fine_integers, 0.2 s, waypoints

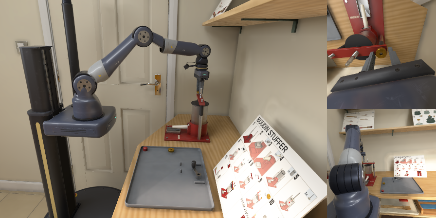R 650 189 242, 0 0 -100, -20 98 0, 40. Base. Camera 507 -1006 546, -5 94 -33, 100 6 2
64956,18938,24237,3130,-31236,50,3987,0,0,0

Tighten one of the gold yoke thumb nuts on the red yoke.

64941,18859,24225,10849,-29452,65,3987,-18,-2,0
